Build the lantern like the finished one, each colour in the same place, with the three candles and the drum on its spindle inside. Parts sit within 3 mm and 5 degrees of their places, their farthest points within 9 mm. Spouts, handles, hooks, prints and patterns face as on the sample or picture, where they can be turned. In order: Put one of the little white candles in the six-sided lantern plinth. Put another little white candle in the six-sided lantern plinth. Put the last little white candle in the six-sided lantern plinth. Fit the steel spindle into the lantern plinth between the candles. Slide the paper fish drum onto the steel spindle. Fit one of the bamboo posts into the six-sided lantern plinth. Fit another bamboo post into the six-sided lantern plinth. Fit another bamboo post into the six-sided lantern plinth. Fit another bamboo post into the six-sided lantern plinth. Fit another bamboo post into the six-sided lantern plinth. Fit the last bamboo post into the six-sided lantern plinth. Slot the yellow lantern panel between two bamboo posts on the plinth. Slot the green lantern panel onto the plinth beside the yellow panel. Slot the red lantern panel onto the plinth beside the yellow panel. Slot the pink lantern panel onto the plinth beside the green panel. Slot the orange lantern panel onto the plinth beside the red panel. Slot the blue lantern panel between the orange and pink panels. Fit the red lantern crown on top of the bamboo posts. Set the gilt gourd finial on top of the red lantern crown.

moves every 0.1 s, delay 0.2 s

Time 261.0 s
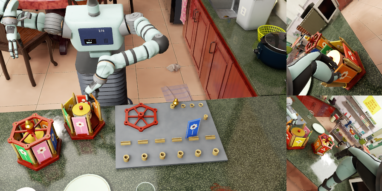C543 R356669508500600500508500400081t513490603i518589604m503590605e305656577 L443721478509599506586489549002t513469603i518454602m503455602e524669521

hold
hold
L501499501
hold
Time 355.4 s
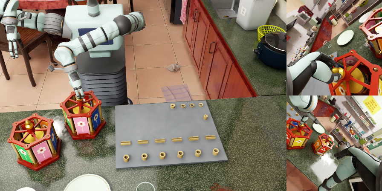C543 R356669508500600500508500400081t513490603i518589604m503590605e305656577 L428705468501600502445499584013t512472605i519447604m503446603e479645523

Li499505499m501508496
hold
Lt501487495i499506499
hold
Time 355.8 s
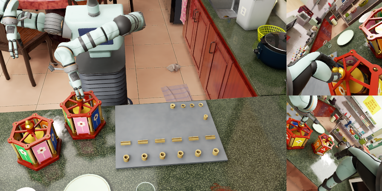C543 R356669508500600500508500400081t513490603i518589604m503590605e305656577 L428705468501600502445499584012t513470605i519446605m504446602e479645523

hold
hold
hold
L501504502500501500500
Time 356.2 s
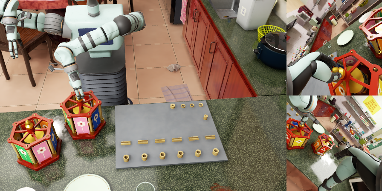C543 R356669508500600500508500400081t513490603i518589604m503590605e305656577 L428705468501600502445499584012t513470604i519446605m504446602e479645523

L501506502
L501509502
L501510501
L501509501
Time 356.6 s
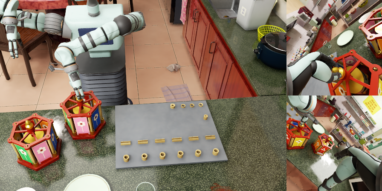C543 R356669508500600500508500400081t513490603i518589604m503590605e305656577 L428705468501600502446499584012t513470604i519446605m504446602e479645523

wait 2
L501509501
Li499504499
L501510501m500506497
hold
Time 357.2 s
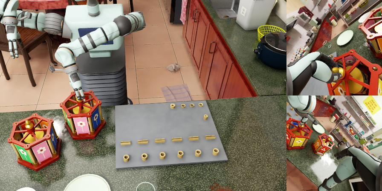C543 R356669508500600500508500400081t513490603i518589604m503590605e305656577 L428706468501600501446500584012t513470604i519446605m504446602e479646523

Lt501489496
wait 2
L501506501501500500500
L501503502
L501500502500500500500
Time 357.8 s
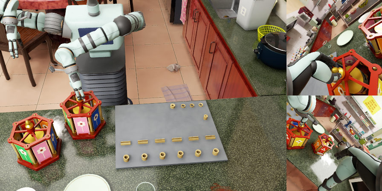C543 R356669508500600500508500400081t513490603i518589604m503590605e305656577 L428706468501600501446500584012t513471604i518445605m503446602e479646523

L501498502
hold
hold
Li500504499
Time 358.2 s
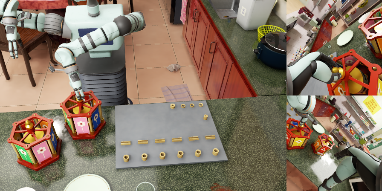C543 R356669508500600500507500400081t513490603i518589604m503590605e305656577 L428706468501600501446500584012t513470604i518445605m503446602e479645523

hold
Lt500495499i500502500m500503499
Lt499500500i499500500m499500500
Lt500501500i500499500m500499500
Lt500502500i500498500m500498500
L501499501t500502500i500497500m501498500
Lt500503500i500496500m500497500
Lt500512500i500492500m500490501
Lt500514500i500492500m500488502
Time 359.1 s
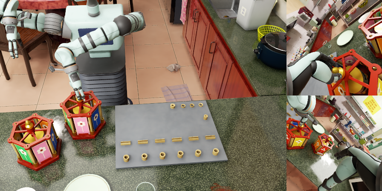C543 R356669508500600500508500400081t513490603i518589604m503590605e305656577 L428706468501600501446500584018t513473604i518442605m503443602e479645523

Lm500491502
Lm501497502
Lm501501501
hold
